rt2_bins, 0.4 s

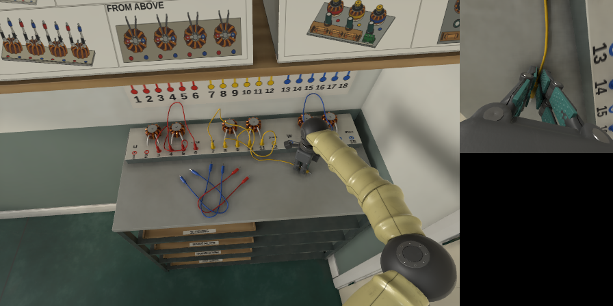R 887 -374 18, 0 0 -100, 93 -37 0, 11. Base. Camera 302 -233 965, 53 13 -84, 20 -98 -3

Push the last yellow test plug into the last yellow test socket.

0 129 128 132 128 128 128 239 128 128 128
